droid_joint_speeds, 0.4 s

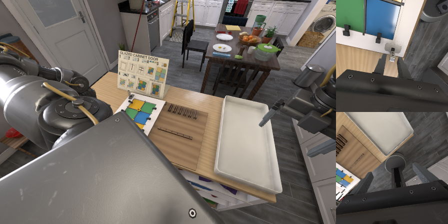R joints 144 -4 -133 106 -31 41 -159, 457 -24 1304, 0 0 -100, 0 -100 0, 110. L joints 69 111 -117 104 -43 -3 -162, 118 672 978, 1 0 -100, -88 -47 -1, 30. Torso joints 922. Base. Head 48 50. Camera 102 59 1614, 43 48 -77, 74 -67 0

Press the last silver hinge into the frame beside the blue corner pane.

[-0.01, -0.01, 0.00, -0.02, 0.00, 0.01, 0.00, 0.00, -0.13, 0.32, 0.73, 0.21, -0.59, 0.18, 0.00, 0.36, 0.000, 0.000, 0.000, 0.000, 0.00, 0.00]
